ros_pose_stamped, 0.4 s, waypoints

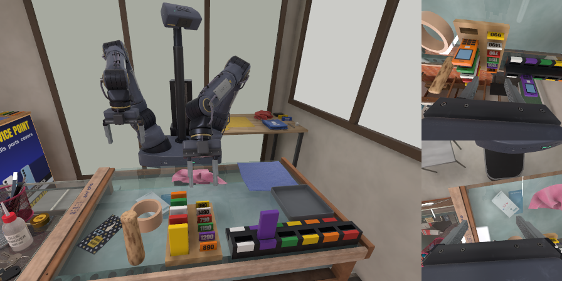R 387 -183 1101, 0 0 -100, 0 100 0, 110. L 633 104 1071, 57 3 -82, -6 100 0, 58. Base. Camera 1100 83 1405, -91 8 -40, 8 100 2
right_pose: {position: {x: 0.3868, y: -0.1826, z: 1.1013}, orientation: {x: 0.000, y: -1.000, z: 0.000, w: 0.001}}
right_gripper: {position: 0.1100}
left_pose: {position: {x: 0.6333, y: 0.1040, z: 1.0709}, orientation: {x: -0.027, y: 0.953, z: 0.008, w: 0.300}}
left_gripper: {position: 0.0585}
base: {forward: 0.0000, left: 0.0000, turn_left: 0.000}

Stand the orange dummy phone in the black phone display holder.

right_pose: {position: {x: 0.3868, y: -0.1830, z: 1.1011}, orientation: {x: 0.001, y: -1.000, z: 0.000, w: 0.000}}
left_pose: {position: {x: 0.6079, y: 0.0297, z: 1.0480}, orientation: {x: -0.027, y: 0.953, z: 0.007, w: 0.300}}
